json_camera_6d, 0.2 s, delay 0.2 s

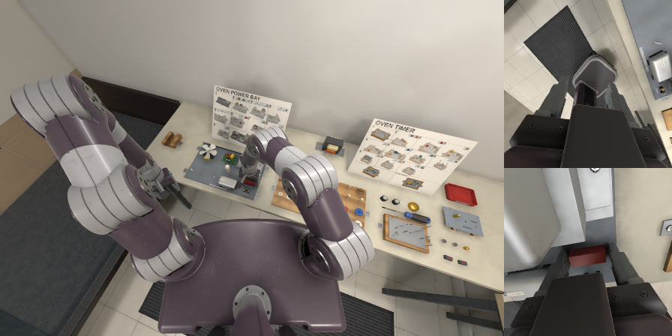R -11 75 975, 0 49 87, 94 28 -17, 66. L -338 93 754, 0 49 87, 88 -41 23, 62. Base. Camera 908, -1 -49 -87
{"right": {"position": [-0.011, 0.075, 0.975], "rotation": [0.329, -0.822, 0.466, 0.944, 0.284, -0.166], "gripper": 0.066}, "left": {"position": [-0.338, 0.093, 0.754], "rotation": [-0.476, -0.767, 0.430, 0.879, -0.415, 0.234], "gripper": 0.062}, "base": [0.000, 0.000, 0.000]}

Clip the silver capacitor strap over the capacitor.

{"right": {"position": [-0.011, 0.068, 0.965], "rotation": [0.328, -0.820, 0.468, 0.945, 0.285, -0.164], "gripper": 0.066}, "left": {"position": [-0.338, 0.092, 0.754], "rotation": [-0.476, -0.767, 0.430, 0.879, -0.414, 0.235], "gripper": 0.062}, "base": [0.000, 0.000, 0.000]}
